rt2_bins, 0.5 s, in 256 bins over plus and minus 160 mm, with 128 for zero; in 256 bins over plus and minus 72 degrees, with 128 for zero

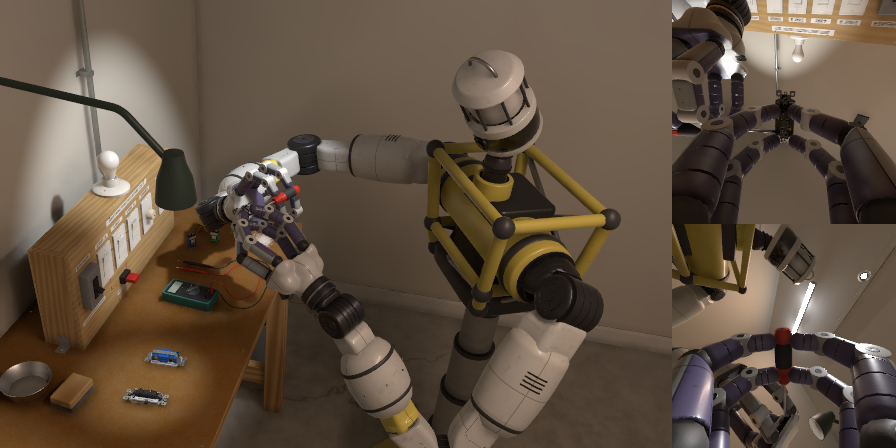R 595 -133 1291, -54 65 54, 33 -42 84, 18, tips 30 -23 209, 29 21 209, -29 18 209, -29 -19 209. L 717 -36 1273, 56 -74 37, 80 60 0, 11, tips 30 17 232, 29 -19 234, -29 -19 235, -29 21 234. Camera 936 1361 2171, -26 -81 -53, -96 26 8

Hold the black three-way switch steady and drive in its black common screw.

0 121 123 127 120 121 128 251 128 128 128 128 128 128 128 128 128 128 128 128 128 128 128 128 128 128 255 128 128 128 128 128 128 128 128 128 128 128 128
